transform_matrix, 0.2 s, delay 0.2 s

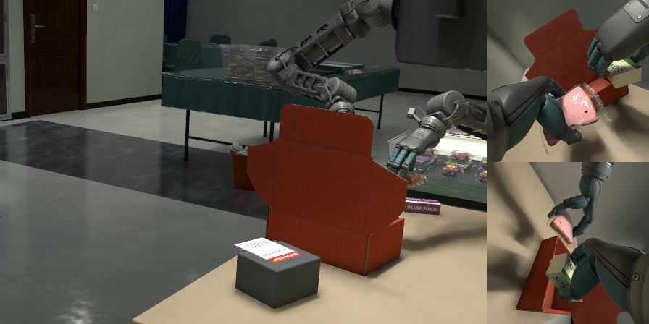R 441 -81 970, 57 -4 -82, 23 96 12, 44, tips 13 15 125, 21 74 125, 4 74 126, -12 75 122. L 406 59 955, 17 -12 -98, -98 0 -18, 72, tips 16 -4 125, 20 -88 125, 4 -94 125, -12 -89 121. Base. Camera 1759 680 1312, -76 -61 -23, -64 77 6
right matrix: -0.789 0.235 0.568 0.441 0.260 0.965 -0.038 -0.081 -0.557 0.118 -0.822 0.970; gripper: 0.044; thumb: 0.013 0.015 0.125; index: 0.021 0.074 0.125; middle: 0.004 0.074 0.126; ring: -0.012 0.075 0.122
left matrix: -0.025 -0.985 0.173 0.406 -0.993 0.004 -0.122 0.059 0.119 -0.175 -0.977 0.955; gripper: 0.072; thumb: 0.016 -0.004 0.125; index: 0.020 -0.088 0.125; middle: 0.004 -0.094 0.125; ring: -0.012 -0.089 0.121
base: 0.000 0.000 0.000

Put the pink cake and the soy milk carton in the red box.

right matrix: -0.822 0.070 0.565 0.525 0.120 0.991 0.051 -0.078 -0.556 0.110 -0.824 0.969; gripper: 0.029; thumb: 0.014 0.021 0.124; index: 0.021 0.070 0.125; middle: 0.004 0.072 0.126; ring: -0.012 0.074 0.122
left matrix: -0.006 -0.985 0.174 0.502 -0.992 -0.016 -0.125 0.049 0.126 -0.174 -0.977 0.955; gripper: 0.058; thumb: 0.016 -0.007 0.124; index: 0.021 -0.086 0.125; ring: -0.012 -0.086 0.121
